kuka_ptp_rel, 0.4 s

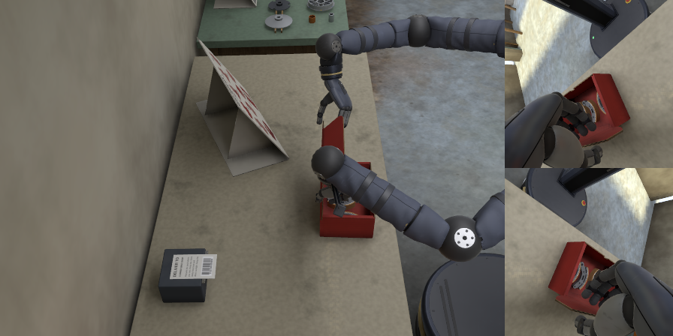R joints 75 34 -66 72 100 -89 -130, 614 -155 196, 49 27 -83, -84 42 -35, 23, tips 15 27 124, 21 66 125, 4 64 125, -13 65 122, -28 67 109. L joints 67 26 -48 69 86 -101 -133, 621 141 198, 47 -30 -83, 86 38 35, 22, tips 15 -29 124, 21 -66 125, 4 -67 125, -13 -64 122, -28 -67 109. Torso joints 697. Base. Camera 662 1127 1251, 10 -72 -69, -100 -7 -7

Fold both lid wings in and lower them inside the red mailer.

R: PTP_REL {A1 0.12, A2 -0.23, A3 -1.67, A4 -0.38, A5 0.51, A6 1.47, A7 -0.40}
R: GRIP(10.7)
R: SET_thumb({thumb_x 0.1, thumb_y 4.6, thumb_z 0.1})
R: SET_index({index_x 0.0, index_y -5.0, index_z 0.1})
R: SET_middle({middle_x 0.0, middle_y -6.7, middle_z 0.2})
R: SET_ring({ring_x 0.0, ring_y -6.3, ring_z 0.1})
R: SET_little({little_x 0.1, little_y -4.9, little_z 0.1})
L: PTP_REL {A1 -0.71, A2 -0.33, A3 -0.34, A4 -0.25, A5 -0.47, A6 0.87, A7 -0.37}
L: GRIP(10.3)
L: SET_thumb({thumb_x 0.1, thumb_y -3.9, thumb_z 0.6})
L: SET_index({index_x 0.0, index_y 7.3, index_z 0.1})
L: SET_middle({middle_x 0.0, middle_y 5.0, middle_z 0.1})
L: SET_ring({ring_x 0.0, ring_y 5.8, ring_z -0.2})
L: SET_little({little_x 0.8, little_y 6.5, little_z 0.0})
